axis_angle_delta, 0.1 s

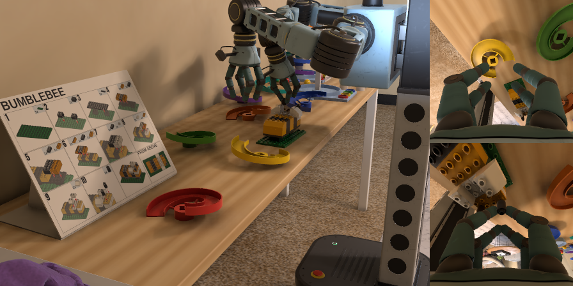R 288 55 120, -19 -32 -93, 84 -54 2, 9, tips 18 -12 131, 19 13 131, -19 5 130, -19 -5 130. L 307 390 190, -1 -1 -100, 87 -50 0, 37, tips 18 27 131, 19 -27 131, -19 -26 131, -19 26 131. Base. Camera -233 1697 492, 41 -86 -30, -90 -43 0

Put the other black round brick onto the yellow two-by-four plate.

right position: 0.0 0.0 -1.0; gripper: 0.0; thumb: 0.0 1.6 -0.7; index: -0.2 -2.7 -1.5; middle: 0.0 -2.0 -1.2; ring: 0.0 2.0 -1.2
left position: 0.0 0.0 0.0; rotation: 0.82 -0.57 -0.03 0.1; gripper: 3.7; thumb: 0.0 0.0 0.0; index: 0.0 0.1 0.0; middle: 0.0 0.0 0.0; ring: 0.0 0.0 0.0
base: 0.0 0.0 0.0
